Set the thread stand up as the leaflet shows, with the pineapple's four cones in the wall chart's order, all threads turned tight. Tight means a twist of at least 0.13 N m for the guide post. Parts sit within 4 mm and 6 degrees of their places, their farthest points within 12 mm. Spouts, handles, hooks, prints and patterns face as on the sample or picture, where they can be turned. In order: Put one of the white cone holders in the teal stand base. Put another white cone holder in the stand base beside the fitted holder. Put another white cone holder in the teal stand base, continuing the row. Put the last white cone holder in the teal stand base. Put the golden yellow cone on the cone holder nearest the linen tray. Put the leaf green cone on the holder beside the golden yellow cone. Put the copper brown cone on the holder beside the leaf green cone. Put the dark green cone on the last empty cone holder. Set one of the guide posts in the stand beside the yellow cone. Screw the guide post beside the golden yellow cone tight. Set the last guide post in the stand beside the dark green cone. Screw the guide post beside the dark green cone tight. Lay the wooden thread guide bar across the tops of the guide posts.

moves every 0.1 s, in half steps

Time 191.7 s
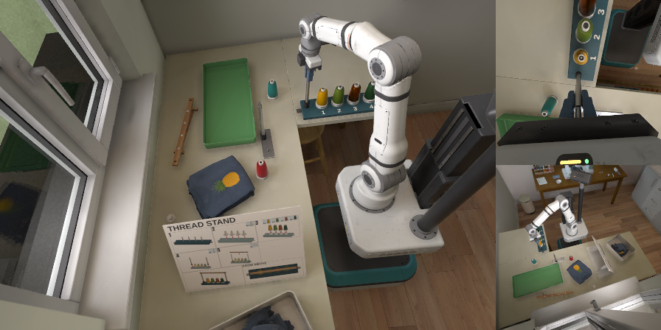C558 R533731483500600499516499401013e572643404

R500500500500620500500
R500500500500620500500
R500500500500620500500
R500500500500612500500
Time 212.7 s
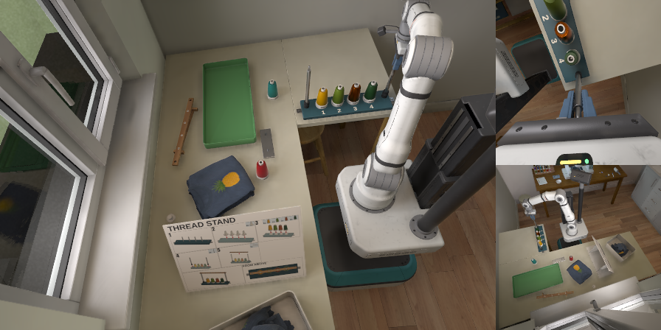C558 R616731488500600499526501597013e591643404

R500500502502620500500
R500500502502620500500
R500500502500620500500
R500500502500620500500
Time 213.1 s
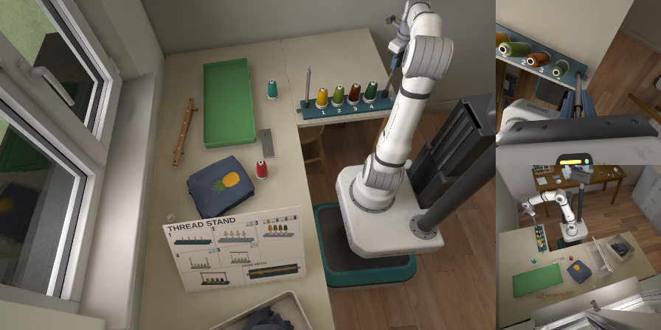C558 R616731488500600499589501545013e591643404

R500500502500620500500
R500500502500620500500
R500500502500620500500
R500500502500620500500
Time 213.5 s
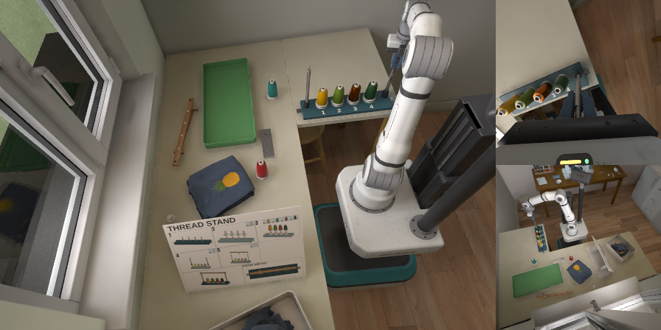C558 R616731488499600499593500464013e591643404

R500500502500620500500
R500500502500620500500
R500500502500620500500
R500500502500618500500
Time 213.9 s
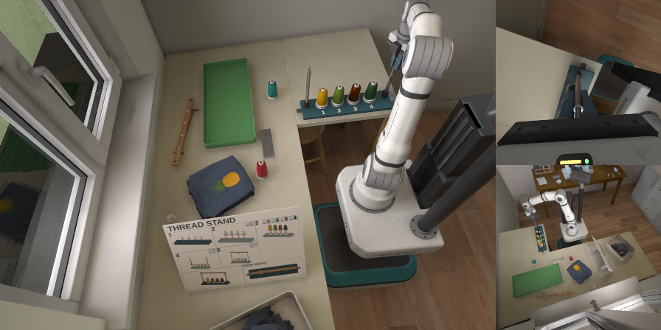C558 R616731488499600499536500407013e591643404

R500500502500618500500
R500500502500620500500
R502500502500620500500
R502500500500620500500
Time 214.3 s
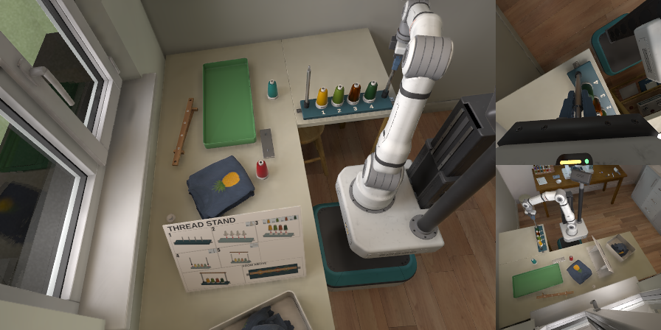C558 R616731488499600500455499411013e591643404

R500500500500620500500
R500500500500620500500
R500500500500620500500
R500500500500620500500
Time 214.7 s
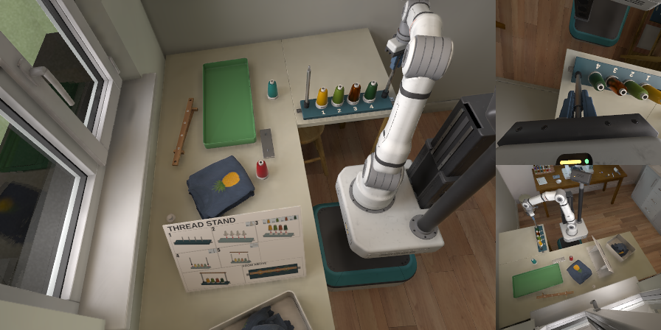C558 R616731488500600500407499463013e591643403

R500498500500594500500
R500498500500550500500
hold
R500498500500502500500
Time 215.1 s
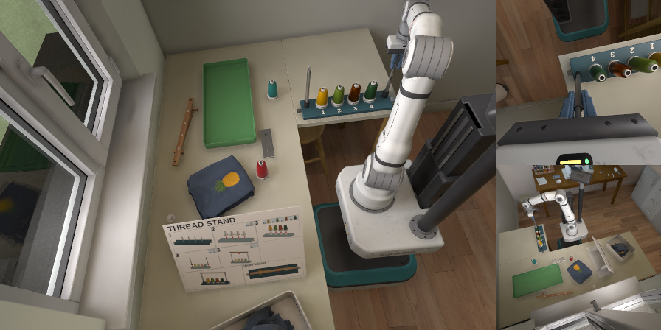C558 R616731488500600500400500506013e591643404

hold
R500498500500500500510
hold
hold
hold
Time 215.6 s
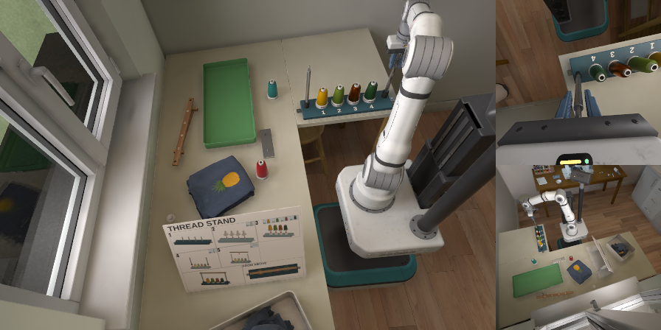C558 R616731488500600500400500506023e591643403

R500500500500492500500
R500500500500450500500
R500500500500404500500
R500500500500378500500
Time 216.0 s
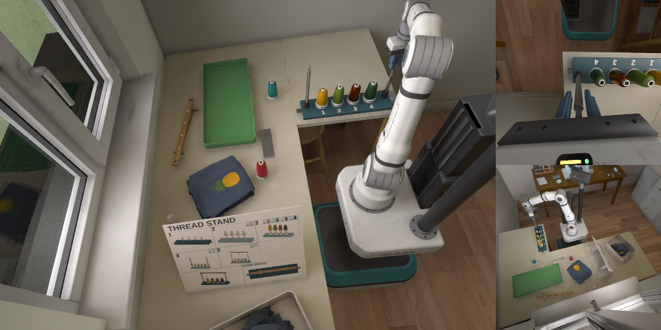C558 R616731488500600500404500474023e591643403

R500500500500372500500
R500500500500370500500
R500500500500370500500
R500500500500372500500
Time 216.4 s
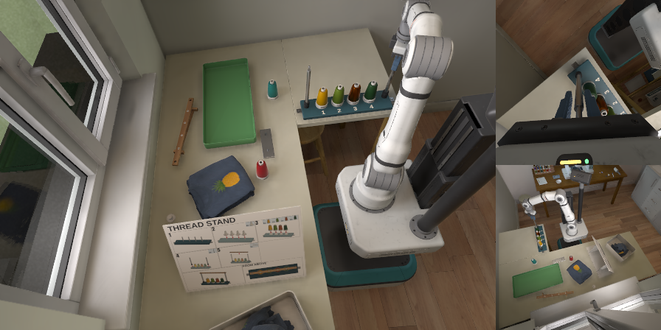C558 R616731488500600500461500408023e591643403

R500500500500372500500
R500500500500372500500
R498500500500370500500
R498500500500370500500
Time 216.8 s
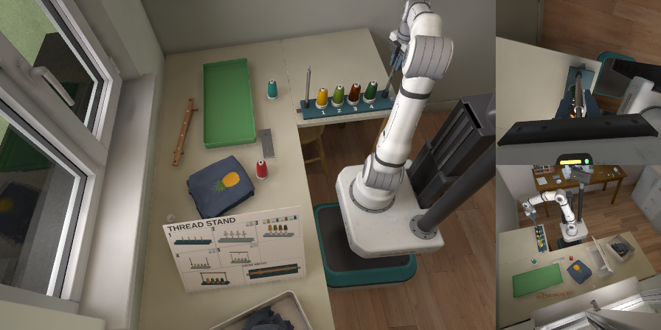C558 R616731488499600500547500412023e591643403

R500500500500372500500
R500500500500372498500
R500500500500372498500
R500498500500370500500
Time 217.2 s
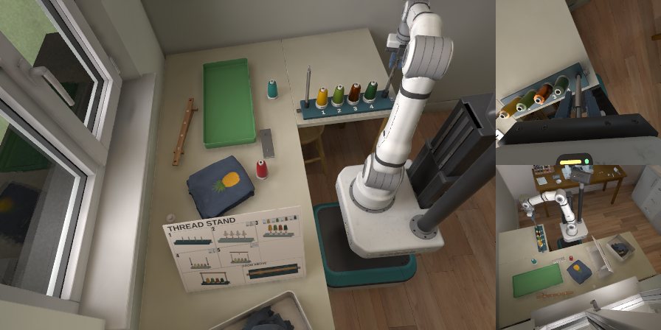C558 R616731488500600500598500482023e591643403

R500498500500370500500
R500500500500372500500
R498500498500372498500
R500500500500372498500
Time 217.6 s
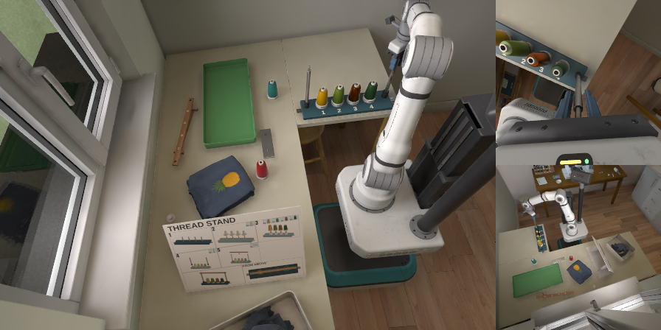C558 R616731488500600500575500566023e591643403

R500500500500370500500
R500500500498370500500
R500500500500372500500
R500500500500372500500
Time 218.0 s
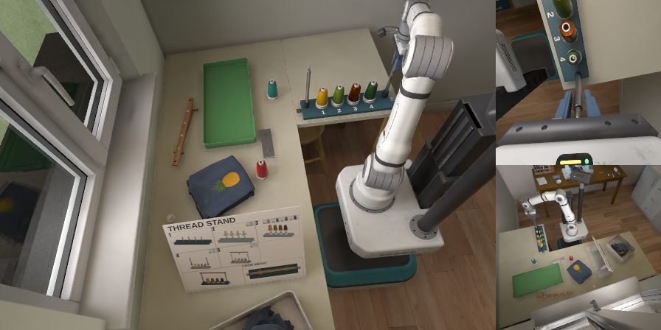C558 R616731488500600500495500600023e591643404

R500500500500372500500
R500500500500370500500
R500500500500378500500
R500498500500420500500
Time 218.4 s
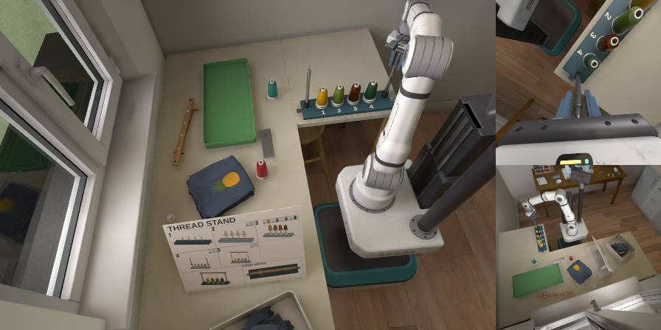C558 R616731488499600499420500559023e591643404

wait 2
R500500500
hold
R500500500500500500485
hold
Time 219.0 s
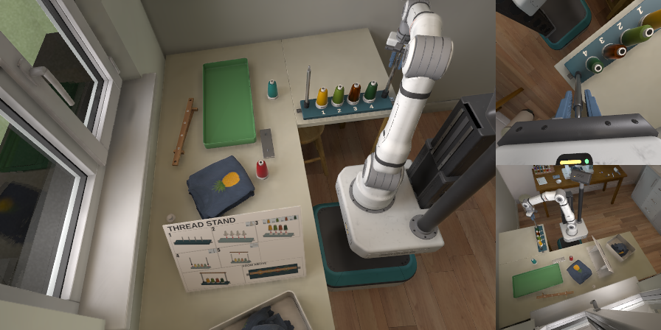C558 R616731488500600499412500548023e591643404

hold
hold
hold
hold
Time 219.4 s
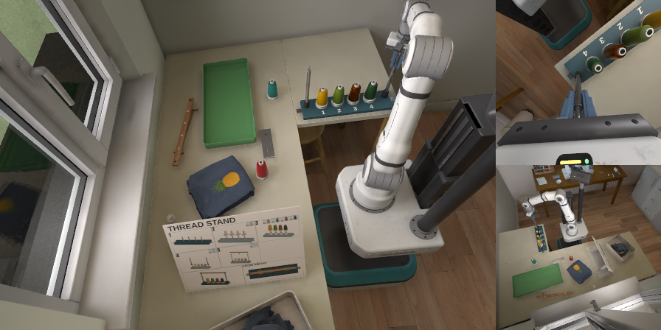C558 R616731488500600499412500547013e591643404

R500500500500524500494
R500500500500570500500
R500500500500604500500
R498500500500618500500
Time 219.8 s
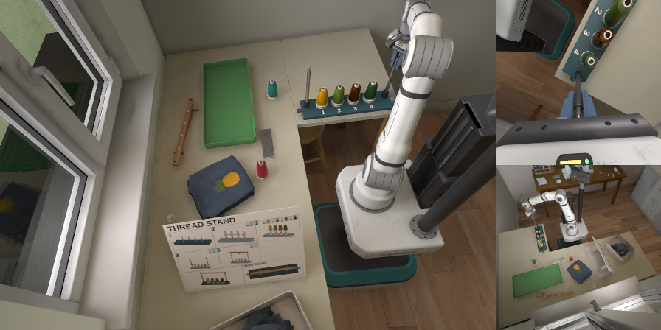C558 R616731488499600499446500584013e591643404

R498500500500620500500
R498500500500620500500
R498500500500620500500
R498500502500620500500
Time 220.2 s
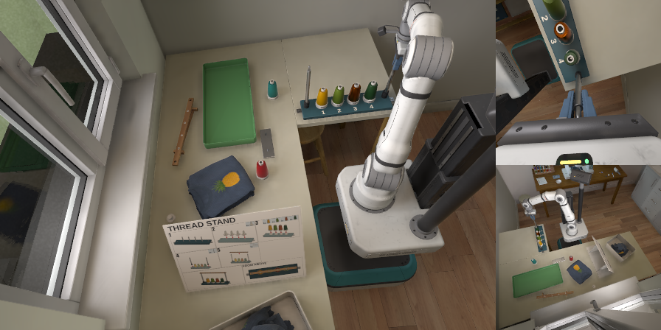C558 R616731488500600500527501596013e591643403

R498500502500620500500
R498500502500620500500
R498500502500620500500
R498500502500620500500
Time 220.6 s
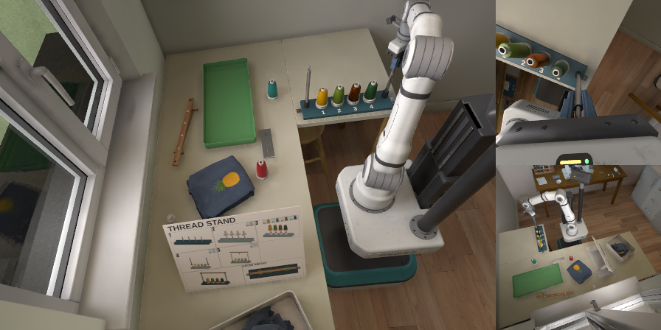C558 R616731488500600500590501545013e591643403

R500500502500618500500
R500500502500618500500
R500500502500620500500
R500500502500620500500
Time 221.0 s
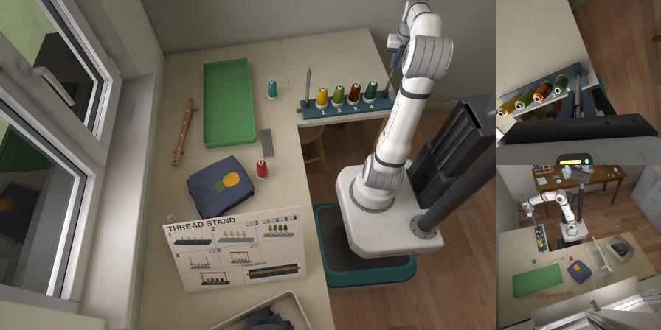C558 R616731488500600500593500464013e591643403

R500500502500620500500
R500500502500620500500
R500500502500620500500
R502500502500620500500
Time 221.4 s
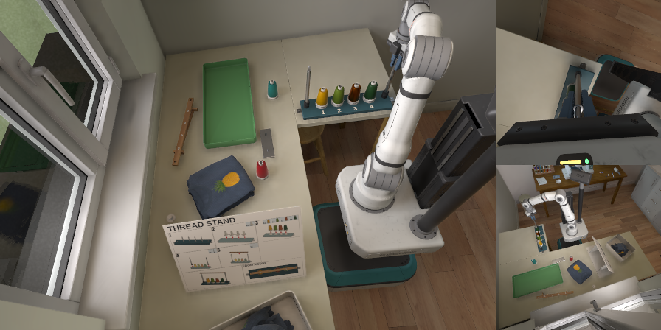C558 R616731488500600499536500407013e591643403

R502500502500620500500
R502500502500620500500
R502500502500620500500
R502500500500620500500
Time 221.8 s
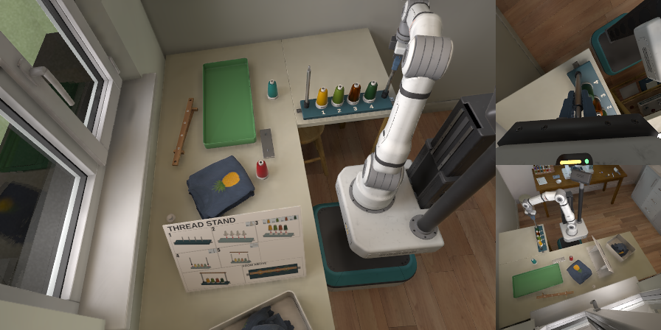C558 R616731488500600499454499411013e591643404

R502500500500620500500
R502500500500620500500
R502500500500620500500
R500500500500620500500
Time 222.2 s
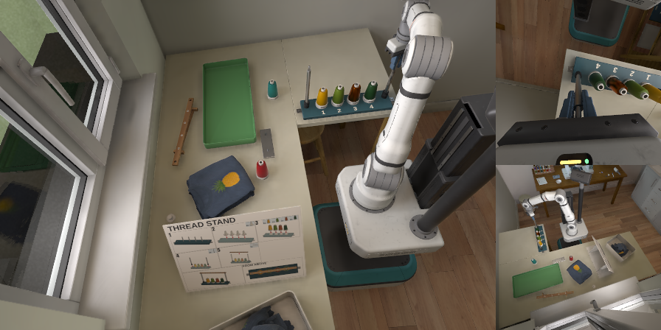C558 R616731488499600499403499474013e591643404

R500500500500594500500
R500500500500550500500
hold
hold
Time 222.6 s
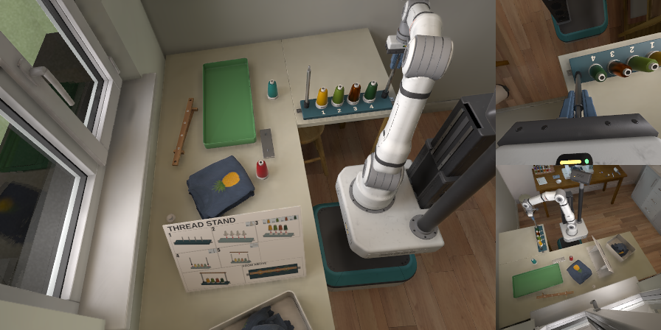C558 R616731488500600499400500507013e591643404

hold
R500500500500500500510
hold
hold
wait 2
